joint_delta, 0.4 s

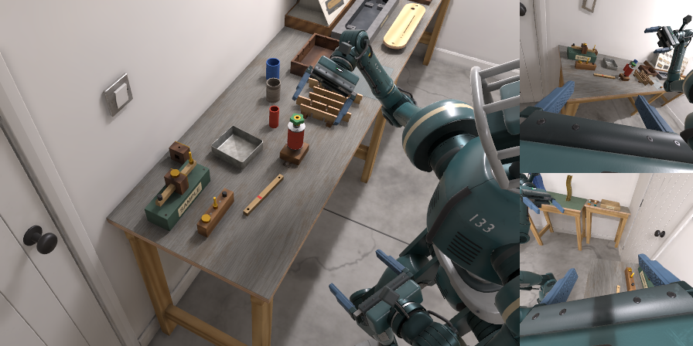R joints -20 52 72 125 -60 88 -48, 305 -374 363, 64 66 -39, 77 -53 37, 110. L joints 20 6 1 142 -107 98 -5, 343 52 295, 27 -91 -31, -92 -34 20, 110. Torso joints 441. Base. Camera 647 475 1149, -15 -64 -75, -98 22 1

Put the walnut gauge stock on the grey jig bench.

R500500500501500500500500 B477445551
